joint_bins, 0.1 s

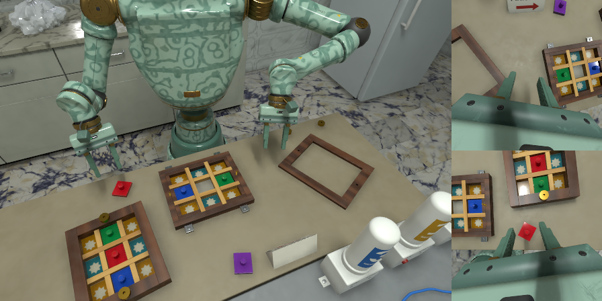R joints 15 21 -2 125 80 -134 -137, 440 -259 133, 39 16 -91, 42 -91 2, 50. L joints 68 67 -86 135 63 -80 -90, 413 240 140, 48 -11 -87, -16 -99 4, 45. Torso joints 359. Base. Camera 976 11 761, -66 9 -74, 13 99 1

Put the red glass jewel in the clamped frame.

128 128 128 129 128 127 129 116 128 129 128 128 128 129 128 104 128 128 121 135
